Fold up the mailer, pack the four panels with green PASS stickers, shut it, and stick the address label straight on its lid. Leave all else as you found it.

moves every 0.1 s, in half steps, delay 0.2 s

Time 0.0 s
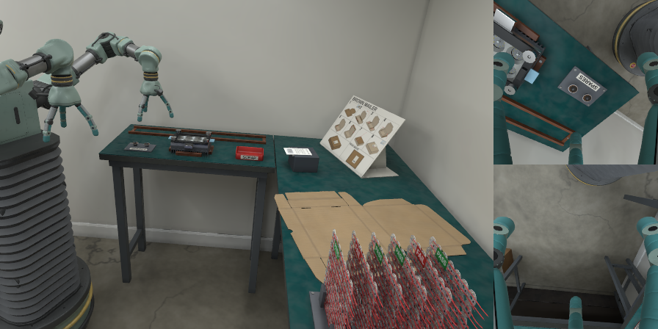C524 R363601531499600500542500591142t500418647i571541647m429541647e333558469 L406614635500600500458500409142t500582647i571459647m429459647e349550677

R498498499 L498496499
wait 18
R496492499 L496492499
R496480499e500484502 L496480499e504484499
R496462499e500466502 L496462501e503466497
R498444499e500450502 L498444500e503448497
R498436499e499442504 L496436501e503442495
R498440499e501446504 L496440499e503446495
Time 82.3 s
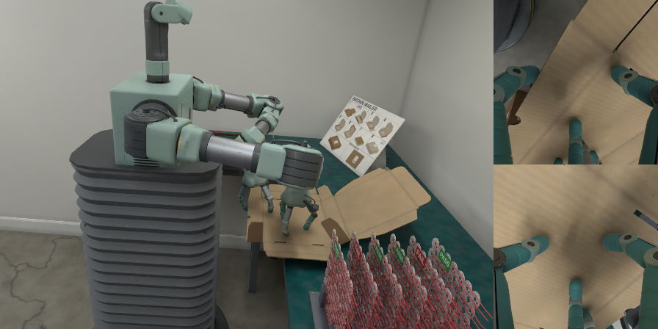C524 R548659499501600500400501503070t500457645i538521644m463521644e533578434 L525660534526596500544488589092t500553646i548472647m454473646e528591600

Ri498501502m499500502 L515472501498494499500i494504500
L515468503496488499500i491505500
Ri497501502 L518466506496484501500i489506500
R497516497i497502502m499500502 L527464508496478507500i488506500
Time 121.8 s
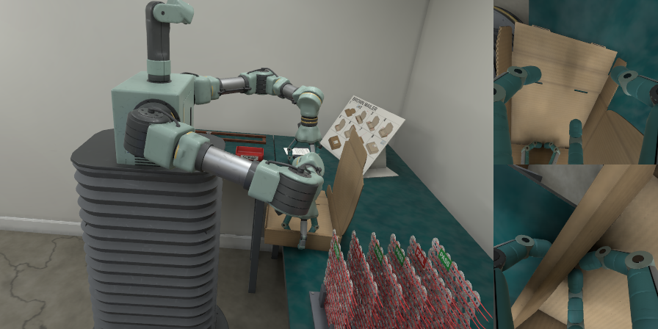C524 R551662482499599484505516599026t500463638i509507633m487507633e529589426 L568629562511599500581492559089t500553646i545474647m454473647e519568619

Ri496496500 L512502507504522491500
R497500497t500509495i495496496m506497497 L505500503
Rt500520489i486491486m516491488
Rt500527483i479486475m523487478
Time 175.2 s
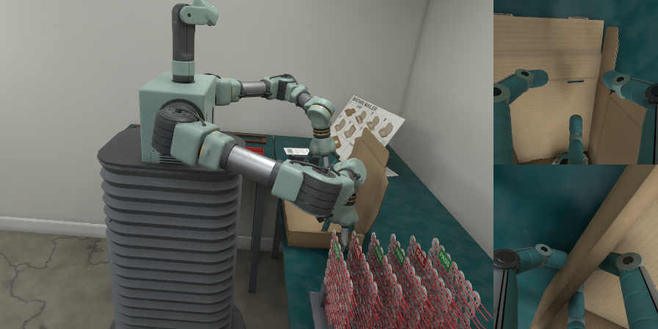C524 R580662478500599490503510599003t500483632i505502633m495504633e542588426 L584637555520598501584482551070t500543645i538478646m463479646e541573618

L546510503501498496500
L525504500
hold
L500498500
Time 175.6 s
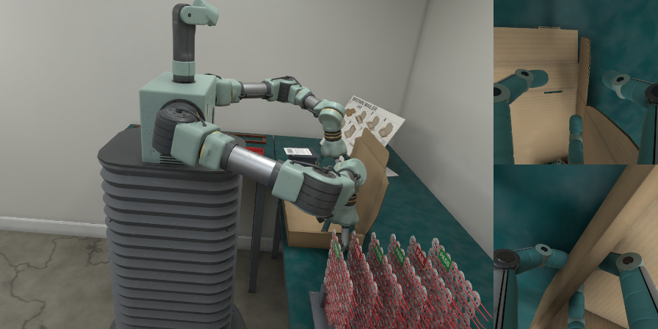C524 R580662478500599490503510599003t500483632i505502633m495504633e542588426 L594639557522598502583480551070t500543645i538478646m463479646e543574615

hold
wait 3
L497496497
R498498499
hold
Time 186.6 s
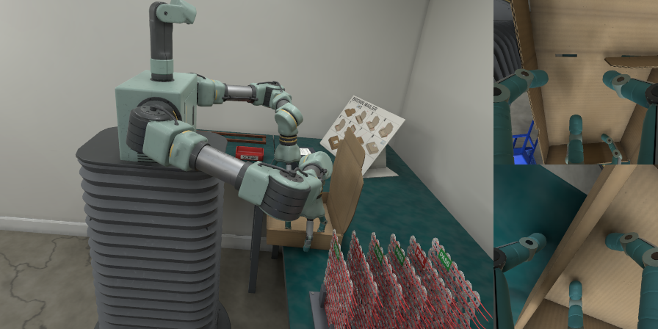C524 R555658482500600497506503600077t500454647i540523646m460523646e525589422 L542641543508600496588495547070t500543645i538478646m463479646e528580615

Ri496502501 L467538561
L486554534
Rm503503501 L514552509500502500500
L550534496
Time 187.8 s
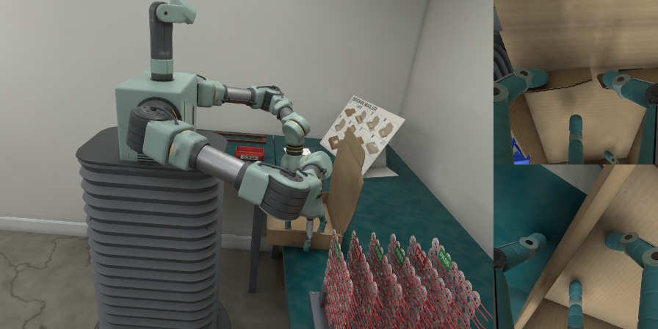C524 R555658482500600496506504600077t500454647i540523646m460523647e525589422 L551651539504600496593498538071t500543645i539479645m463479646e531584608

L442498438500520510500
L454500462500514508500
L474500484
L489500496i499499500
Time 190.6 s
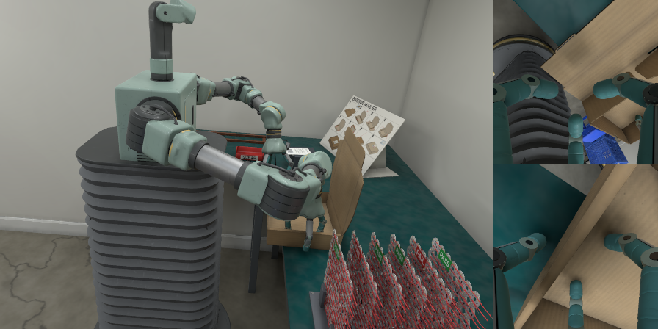C524 R555658482500600497505503600075t500454647i539522647m460523647e525589421 L538651570510592462596481479043t500530632i526485633m474485633e493584650

Ri499505501m499498501 L500504502498504499500
hold
hold
Ri499505501m498497501
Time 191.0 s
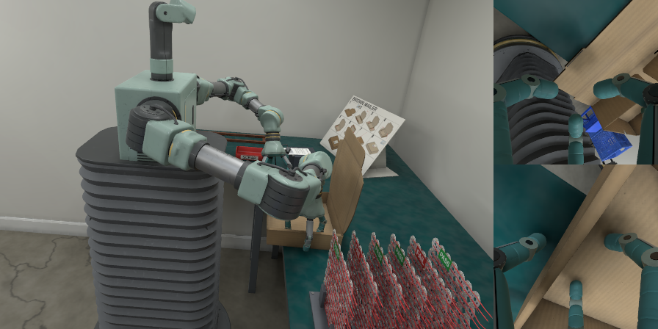C524 R555658482500600497505503600076t500454647i539522646m461523646e525589422 L538654572509590457594478475043t500530632i526485633m474485633e490585651

hold
Ri500506501
L499498494
hold
Ri500506502m497497501
hold
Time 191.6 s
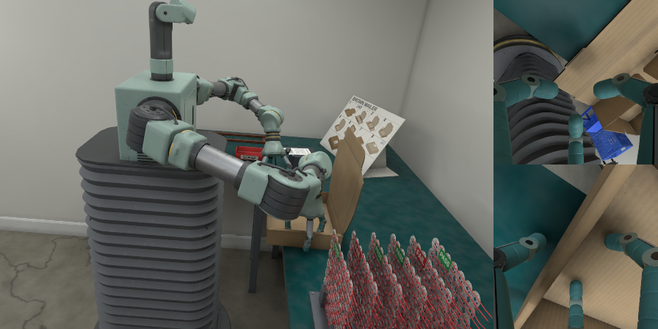C524 R555658482500600497504503600076t500454647i539522646m461523646e525589422 L538654572509590457594478474043t500530632i526485633m474485633e490585651

hold
Ri500507502 L500506498
L500516498
Ri501507501m497497501 L498530500498502500500
L498540500
L498544499496504499500
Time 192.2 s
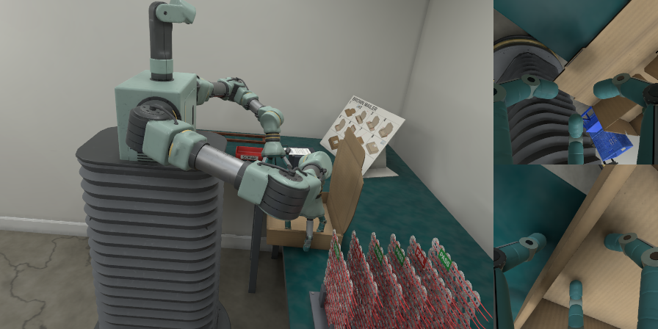C524 R555658482500600497504503600075t500454647i539522647m461523646e525589422 L538655572509590457594478474043t500530632i526485633m474485633e491586651

Rm496497501 L498540492
L497526478
L496510466
Ri501508502 L498496457e531504482
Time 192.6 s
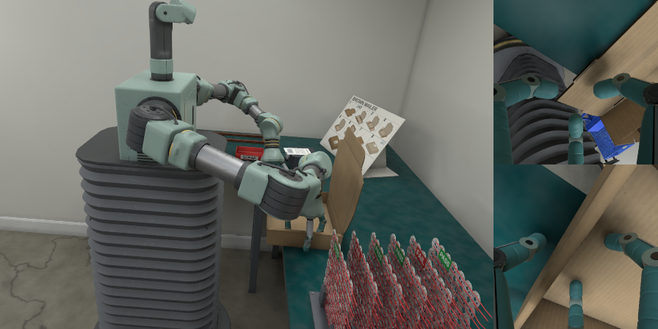C524 R555658482500600497504503600075t500454647i539522646m461523646e525589422 L538663571509589454594477473043t500530632i526485633m474485633e491590650

Ri502508502 L501490459
L505476468
L506462480502500501500
Rm495497501 L512446483506500501500
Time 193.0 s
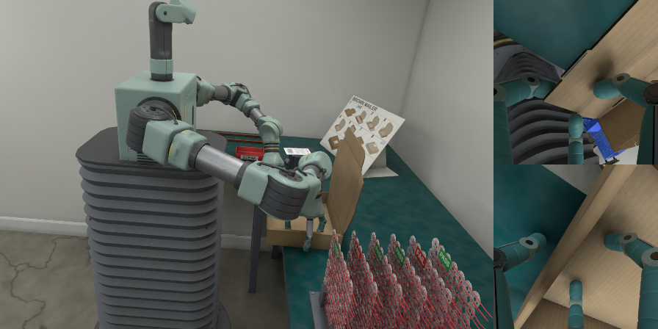C524 R555658482500600497504503600076t500454647i539523646m461523647e525589422 L538663565509589454594477473044t500530632i526485633m474485633e496590647

L519438477509500502500
L529436464513500501500i499501499
L535438455515500503500
Ri503509501 L536444444519500504500i497503498
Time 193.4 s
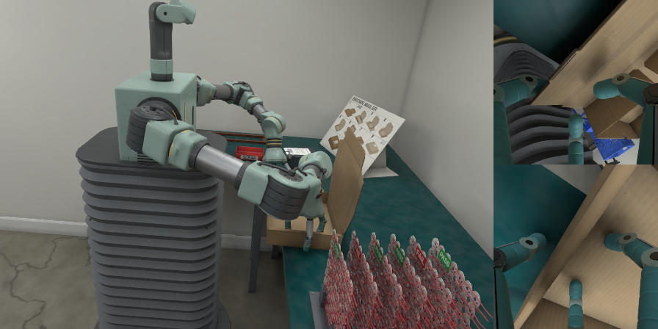C524 R555658482500600497504503600075t500454647i539522647m460523647e525589422 L540654562508590458594479473045t500530632i528483634m474485633e501586644

L538452435521502503500
L534462428523506501500i496504497
Ri503509501 L531472425524512498500i496504498
L527482424524518498500i496504498
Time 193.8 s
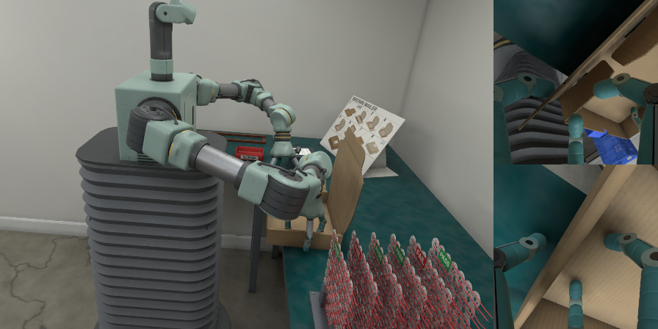C524 R555658482500600497504503600075t500454647i539523647m461523647e525589422 L546646553506594468594484470045t500530632i528483633m474485633e515581633

Rm494498501 L524492427524524498500i496504498
Ri504509501 L517502432520522499500
L510510438516516498500
L503520452510504500500i496504499
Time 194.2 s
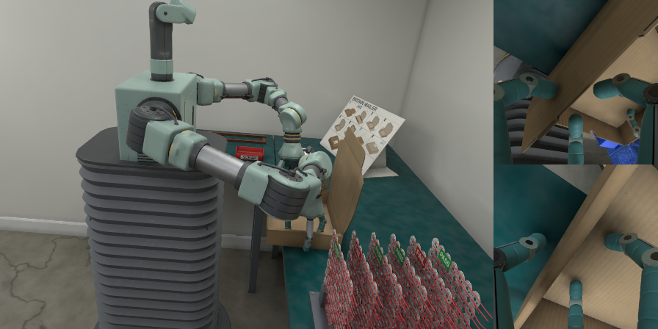C524 R555658482500600497504503600076t500454647i539523646m461523647e525589422 L550643540504598481590488458044t500530632i526485632m474485633e528576616

L501530463508494500500
L501530479506484501500i492508499
L502522491502480501500
Ri502505502m499499501 L502512500500484500500i494504500
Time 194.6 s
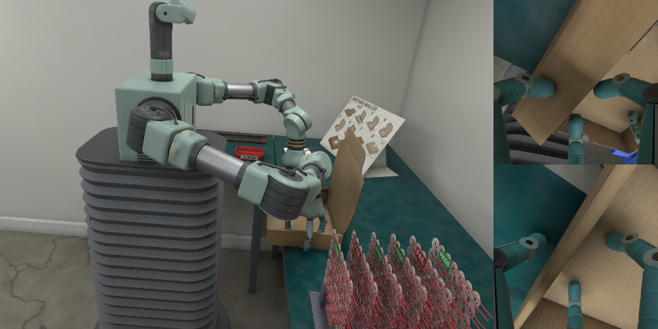C524 R555658482500600497505503600079t500454647i541526646m457522647e525589422 L551646534504599488589491455045t500530632i528484632m474485633e533577607

Ri501503502m500500501
Ri500501502m501500501 Li499500501
Rm502500500 Li501499502
R495518497i499499501 Li502498502
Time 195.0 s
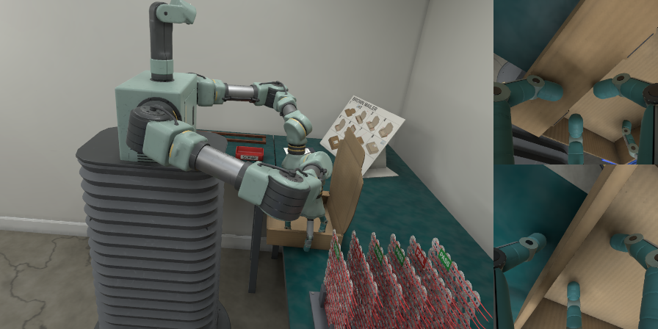C524 R555658482500600497505503600081t500454647i542528647m456522647e525589422 L552647533505599490592492463040t500530632i521489630m474485633e533578606

Ri499498501m503501500 L500504500500498502500t500503501i506496504m498499501
Ri498497501m504501500 L502502500499488502500t500506506i515490515m490494511
Ri498497501m505502500 L504502499499476502500t500513514i518488518m491495512
Ri497496501 L507502503499464502500i519488516m491495511
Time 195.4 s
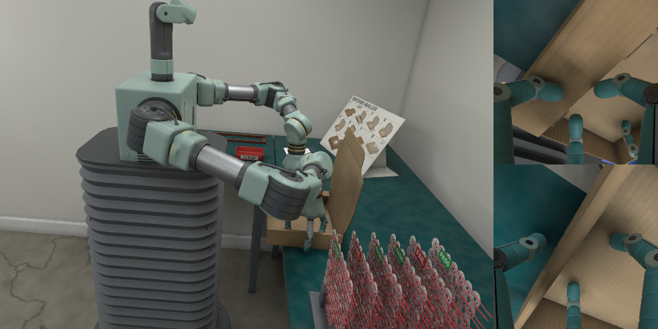C524 R555658482500600497505503600081t500454647i542528647m456522647e525589422 L552647533505599490593492464045t500533634i523487633m471483636e533578606

Ri497495501m506502500 L509502504499458504500t500506507i519487510
Ri497494501 L510506506499454502500i520486507
Ri497493501m506501501 L512506505500452500500i521485504
Ri496492501 L510506506501452496500t500502500i522486502
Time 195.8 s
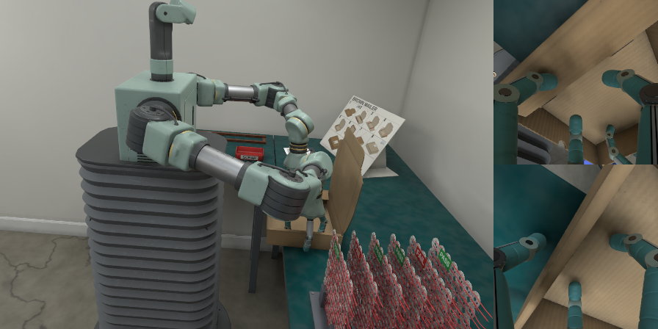C524 R555658482500600497506503600080t500454647i542527646m459523646e525589422 L554645532506599490599493486064t500542647i530483648m462478647e533579605

Ri496492501 L512504505501452496500i522486501
Ri495491501 L510504508501452496500t500501500i521486500
Ri495491501 L511504510503452495500i520488499
Ri494490501 L509506512505452497500e505500486
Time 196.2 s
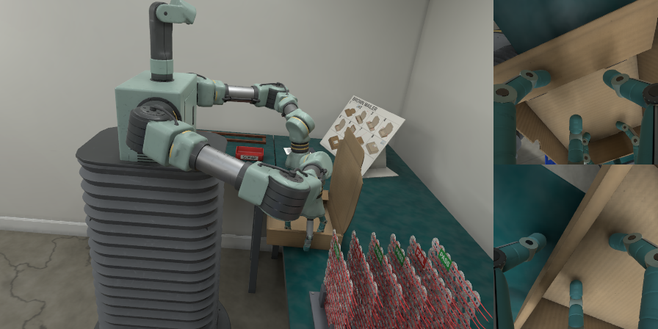C524 R555658483500600497506503600078t500454647i542526647m461523647e525589422 L557644532511599494598490514072t500544647i538477649m462478647e534579604

L509506512507454494500i514492499
Ri494489500m502501500 L507504513507454494500i511494499
Ri493489500 L507504513509454494500i507496499
L507504513509454494500i503498499
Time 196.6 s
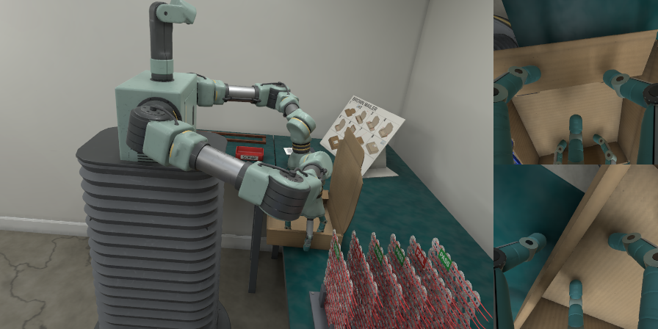C524 R555658483500600497506503600078t500454647i542526647m461523647e525589422 L559644534515599502590486540079t500544647i548472648m462478647e535578601

Ri493488500 L507502513508454492500i499499500
L505500513506454490500i496501500
Ri493488500 L503498514504454491500i493502500
Ri493488500m501501501 L504498516500454492500i491503500
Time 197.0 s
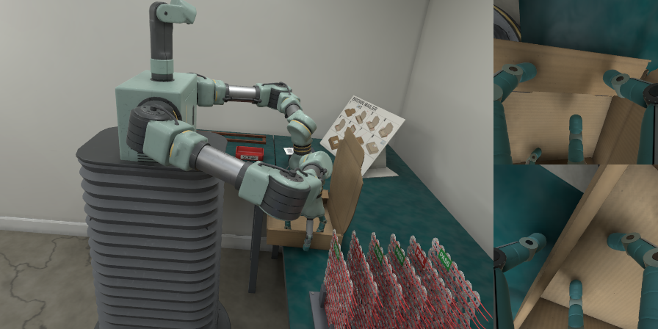C524 R555658483500600497506503600077t500454647i541525647m461523646e525589422 L560644537517598511576480562081t500544647i550472647m462478647e536577598

Ri493488500 L504500516496454493500i490504500
L504502518493454496500i490504500
Ri495493500m500501501 L502504518491452498500i491504500
Ri496495500 L501504520490452500500i493503500
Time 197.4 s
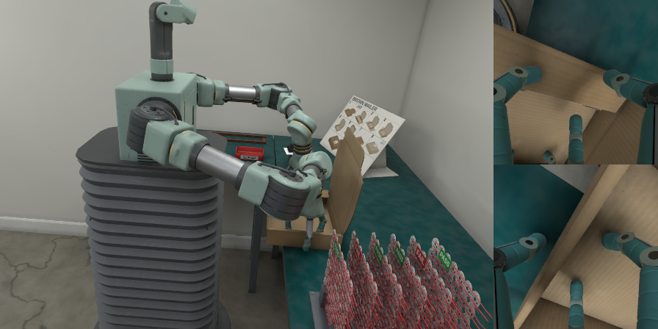C524 R555658483500600497506503600073t500454647i538518646m462524647e525589422 L561643539517597514555478581075t500544647i542476647m462478647e536578599

Ri497497500m499500500 L500504518490454502500i494502500
Ri498498500 L499506521489454507500
Ri498499501 L499508521488456509500
Ri499500501m499499501 L499508521484458512500i499500500
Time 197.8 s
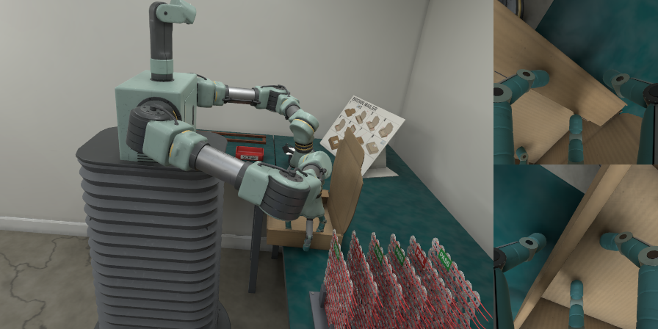C524 R555659483500600497505503600073t500454647i537518646m461524646e525589422 L561644542512599513531484594070t500544647i536479647m462478647e534581602

Ri499501501 L498512519481462515500
Ri500502501 L499512515470474513500i500499500
Rm499498501 L498514511463484511500i501499500
Ri501503502m498498501 L498512509456494506500
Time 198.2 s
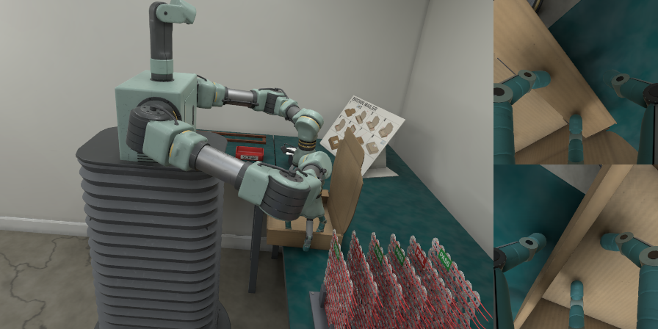C524 R555659482500600497505503600073t500454647i537519646m461524646e525589422 L560645545501600503510497599070t500544647i535479646m462478647e531587607

Ri501504502m498497502 L498512509456496504500i502498500
Ri502505502 L497512507460498503500i502499500
Ri502506502 L497512505466500502500
Ri503507502m497496501
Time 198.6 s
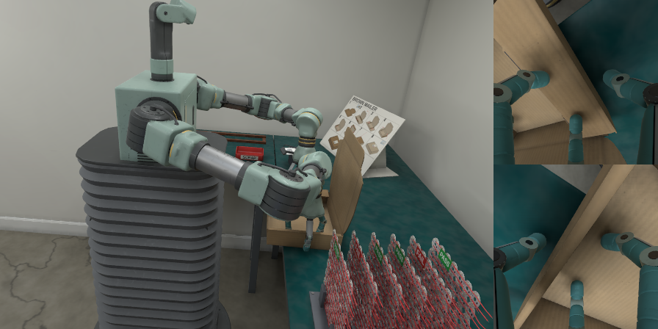C524 R555658482500600497505503600073t500454647i538519646m462524647e525589422 L560646545499597477507523597071t500544647i537478646m462478647e523596618

L499506502490500502500m500499500
Ri504508502m496496501 L498504500
Ri504509502 Li501501501
Ri505510502m496495501 Li501500500
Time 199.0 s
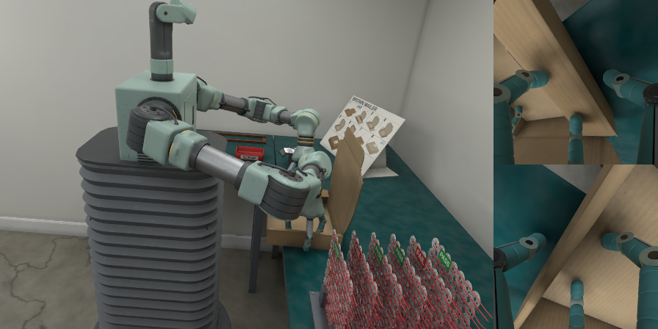C524 R555658482501600497505503600073t500454647i538519646m462524647e525589422 L560647546498595468507532594071t500544647i537478646m462478646e520599621

Ri505510502m496495501
Ri505511501m496496500 L497504495t500494493i494504491m507504491
Ri506511501 L496508482t500490490i490506486m511506486
Ri506512501 L497512472t500489487i490506488m511506488
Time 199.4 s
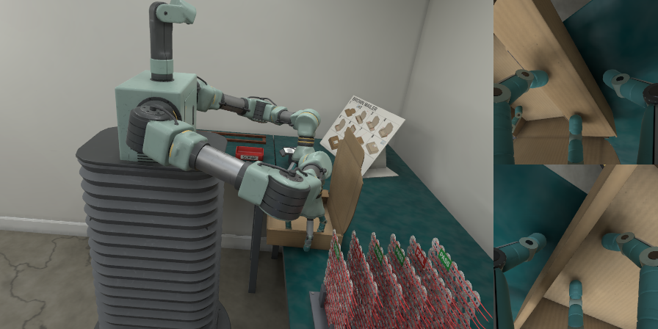C524 R555658482500600497505503600075t500454647i538520646m460522647e525589422 L560647545498595468507532594068t500542645i536479645m463479645e520599621

L500518467t500490493i498502498m503502498
Ri506512502m499498501 L504520474506500501500t500496500i497502501m504502501
L507522486514500499500t500500503m502502502
Ri507513502m500499501 L510524498522500499500t500501501i496503499m503503499
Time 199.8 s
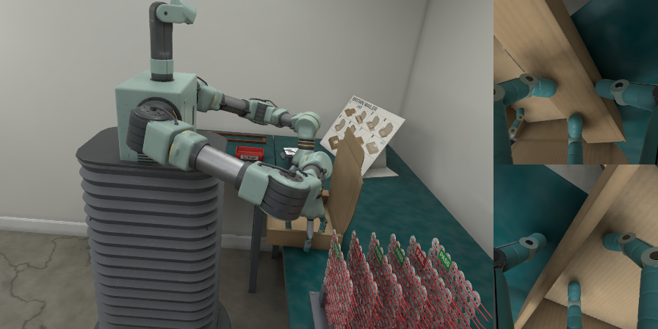C524 R555658482500600496505503600076t500454647i538521646m458522646e525589422 L560649541497595468507532595047t500530635i528483635m473483635e522601617

Rm501499501 L511526502528500497500t500499498i496503497m502503497
L511526504532500497500t500496496i494504495m504504495
Ri508513502m502499501 L511524504532500497500t500493494i492505495m505505495
Ri508512501 L512524505530500497500t500493495i493505496m505504497
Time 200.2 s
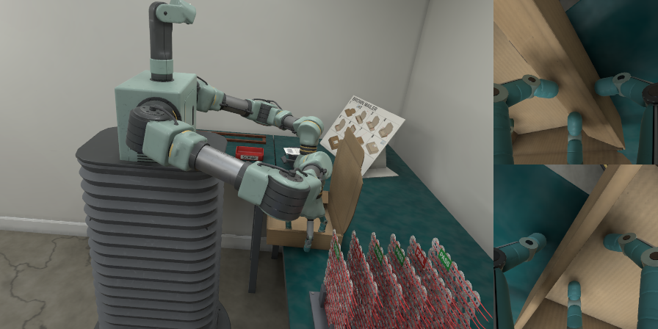C524 R555658482500600497505503600077t500454647i539523646m458522647e525589422 L562653540499598483507517598041t500531635i524485633m478486632e527598611

Ri507510501m503500500 L510522506524500498500m504504498
Ri506508501 L509516504518500500500t500492497i494505498m505505498
Ri504506501 L505512503m505505499
Ri502504501m503501500 Lt500495499m502503500
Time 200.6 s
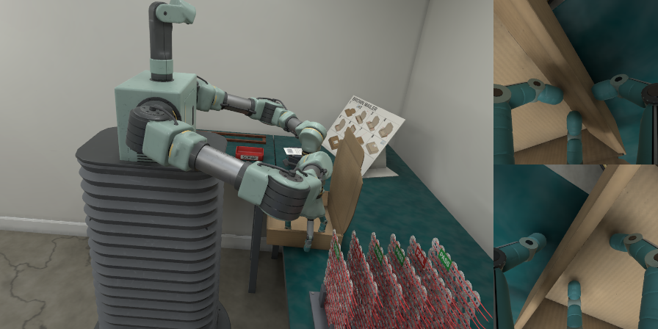C524 R555658482500600497505503600081t500454647i543529647m458522647e525589422 L563656541500600498507502600030t500527631i518488629m483488628e531595604

Ri501502501 Lt500497500i500502501m499501502
Ri500500501m504502500 Lt500498501i503500502m497500502
Ri499499501 Lt500499501m496500503
R493510497t500505497i498497500m506500497 L504510501504500499500t500495499i498503500m501503500
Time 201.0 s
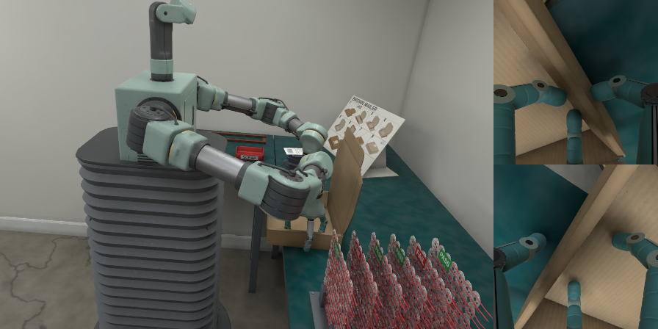C524 R555658482500600497505503600081t500454647i544529647m459521646e525589422 L564656541500600500507500600026t500526631i516489629m484489629e531595603

R490498492496502499500i497495500m505499497 L511518504512500499500t500490496i493506496m507506496
R489480488498504499500t500506495i497495500m506497494 L520524506518500498500t500490495i492506495m508506495
R489460486500504498500t500505494i497494500m504497494 L522524505520502499500t500488495i490507494m509507495
R488444491501502498500t500505494i496496500m504497494 L519520504516502498500t500488495i492507496m506507498
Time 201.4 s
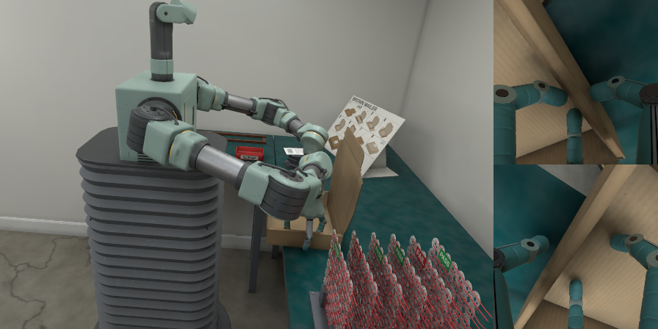C524 R554658481499600496506504600071t500459643i542525646m465520643e525589421 L565658542500600505507495600020t500524630i512490627m489491626e532594600

R488438493504500499500t500505494i496497498m504498494 L515516505t500487495
R486438501t500503497i495497496m504498494 L510516506504500499500i495508498m502506501
R484440512506496501500i495497494m504498496 Lt500486494i494508497m503506500
R478448530506488499500i496498494m504498498
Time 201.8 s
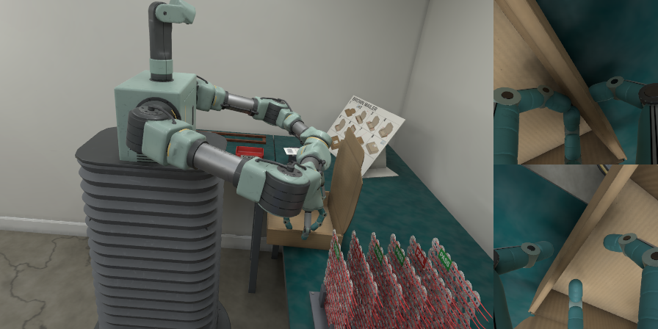C524 R552648480500600498507502600057t500465636i536521644m471517635e524583417 L567659542501599512507488599016t500524631i509490626m494491624e534593596

R471462550506474499500t500500499i496498494m504498499 L508518506t500485493i493509496m503507499
R465474568503462497500t500501498i496498494m505497499 L508520506t500485492i492509495m504508498
R463484577503456495500t500502497i496498494m505497500 L506520509
R465490576501454496500t500503498i496498496m504497500 L506520509t500484491m505508497
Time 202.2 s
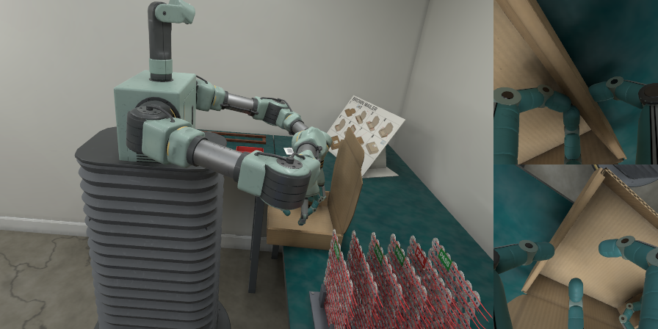C524 R547640487502600501495499600049t500466635i530518637m476514633e525579420 L567659542501599512507488599015t500524631i509490625m494491623e534593596

R467492576501454496500t500504499i496497498m504497500 L506520509498502500500t500483491i491510494
R468494573499454496500i496497500m504497500
R470494575501454494500t500503500i495497500m504498500 Lt500482490i490510493m506509496
R474498574499456494500t500502500i495498500m504498500
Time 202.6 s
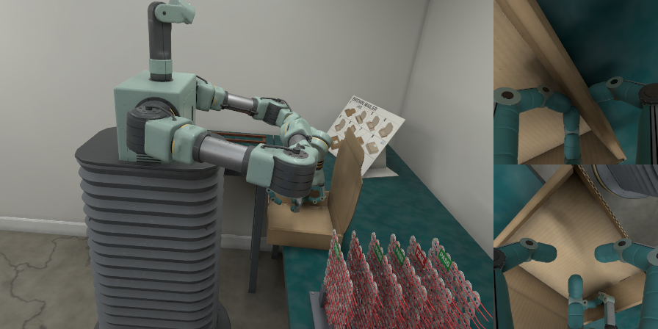C524 R541639500504600503467499594039t500470633i526515633m481511633e530578430 L567659542501599511507489599015t500523631i509490625m494491623e534593597

R478500573499456494500t500506500i495497500m505498500 Li489511493m507510496
R482502570499458494500i495497500m504498500 Lt500481489i488511492m508510495
R486502571499458494500t500505500i495497500m504497500
R490504572499458494500t500504500i495497500m504497500 Li487512491m509510494
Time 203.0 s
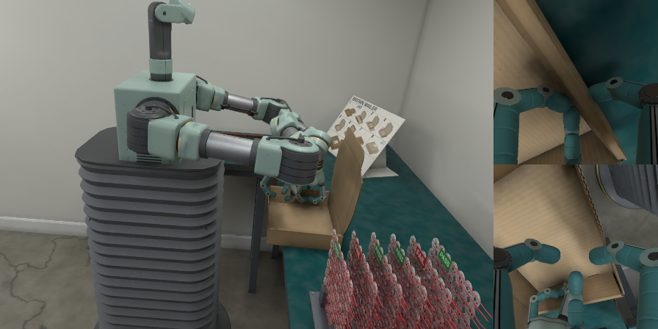C524 R537639513507600503443501582027t500475633i520511633m486509633e534576442 L567659542501599511507489599015t500523631i509490625m494491623e534593597

R492506580499458494500t500504500i495497500m504497500
R496510587499460494500t500505500i495497500m505498500 Lt500480488i486512490m510511493
R503512598499468494500t500505500i495497500m505498500
R508514593499476496500t500505500i495497500m505498500
